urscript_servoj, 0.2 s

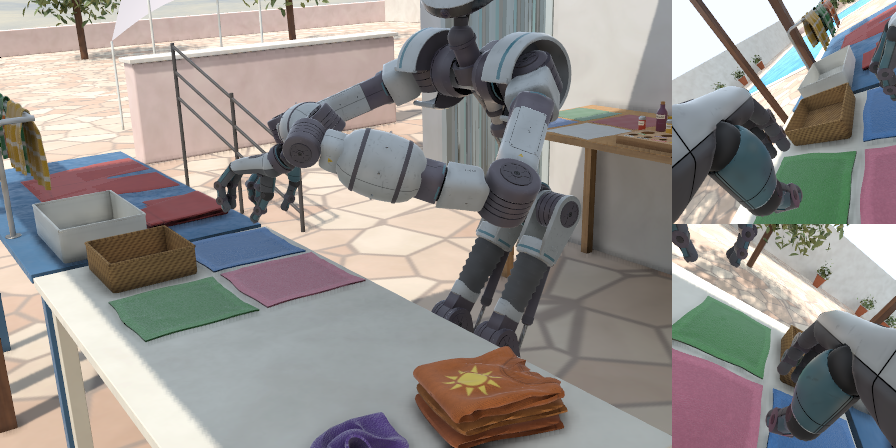R joints 85 43 -68 128 20 -96 78, 683 -98 181, 25 -3 -97, 96 -15 25, 48, tips 21 24 153, 30 92 155, 6 92 154. L joints 86 38 -49 90 86 -55 -24, 848 80 237, 18 -30 -94, -48 80 -35, 47, tips 21 -25 154, 30 -92 155, 6 -92 154. Torso joints 452. Base. Camera 1584 1713 747, -49 -82 -30, -85 53 -5
servoj([1.4858, 0.7461, -1.1861, 2.2361, 0.3513, -1.6788, 1.3684]) # right
rq_move(153) # right
set_thumb([0.021, 0.024, 0.153]) # right
set_index([0.030, 0.092, 0.155]) # right
set_middle([0.006, 0.092, 0.154]) # right
servoj([1.4949, 0.6710, -0.8616, 1.5634, 1.5040, -0.9540, -0.4160]) # left
rq_move(154) # left
set_thumb([0.021, -0.025, 0.154]) # left
set_index([0.030, -0.092, 0.155]) # left
set_middle([0.006, -0.092, 0.154]) # left
set_torso([0.452])
set_base([0.000, 0.000, 0.0000])

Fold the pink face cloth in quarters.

servoj([1.4823, 0.7547, -1.1765, 2.2303, 0.3758, -1.6606, 1.3595]) # right
rq_move(148) # right
set_thumb([0.021, 0.022, 0.153]) # right
set_index([0.030, 0.093, 0.155]) # right
set_middle([0.006, 0.093, 0.154]) # right
servoj([1.4855, 0.7136, -0.8900, 1.6601, 1.3631, -0.9332, -0.2111]) # left
rq_move(147) # left
set_thumb([0.021, -0.023, 0.154]) # left
set_index([0.030, -0.093, 0.155]) # left
set_middle([0.006, -0.094, 0.154]) # left
set_base([0.000, 0.000, -0.0001])
